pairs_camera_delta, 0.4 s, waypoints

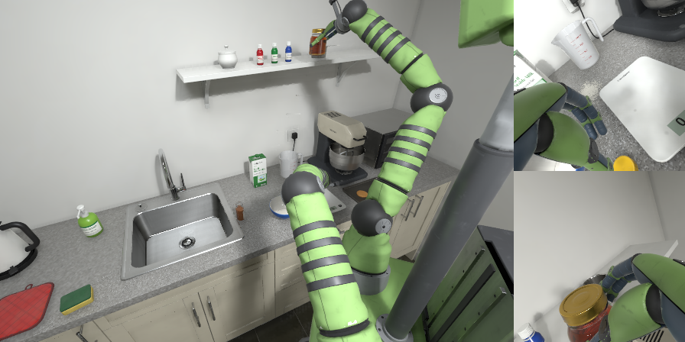R 267 -563 1007, -52 13 85, 66 -57 49, 72, tips 14 -6 145, 23 82 145, 5 80 145. L 259 165 1136, 5 84 54, 19 52 -83, 54, tips 15 -7 147, 23 -76 144, 6 -77 144. Camera 851, -5 -84 -54

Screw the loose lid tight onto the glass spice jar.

R: position x=-35 y=-32 z=+65 rotation rx=+0.2 ry=+0.0 rz=-0.2 grip=-15 thumb thumb_x=+3 thumb_y=+29 thumb_z=+4 index index_x=-2 index_y=-25 index_z=-6 middle middle_x=+1 middle_y=-12 middle_z=-3 | L: position x=+1 y=+47 z=+24 rotation rx=+0.0 ry=+0.3 rz=+0.0 grip=+3 thumb thumb_x=+0 thumb_y=+2 thumb_z=-1 index index_x=+0 index_y=-1 index_z=+0 middle middle_x=+0 middle_y=+0 middle_z=+0
